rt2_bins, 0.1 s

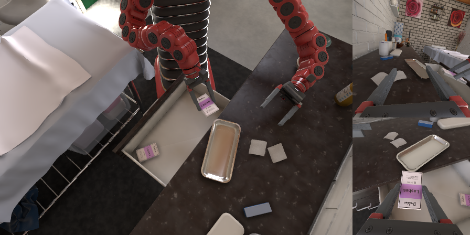R 557 23 198, 57 30 -76, 38 -92 -7, 59. L 657 250 242, 61 -79 -7, -75 -61 25, 80. Camera 918 -109 941, -39 0 -92, 12 99 -5

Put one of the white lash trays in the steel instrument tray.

0 140 133 132 131 130 114 98 128 128 128 128 128 128 0
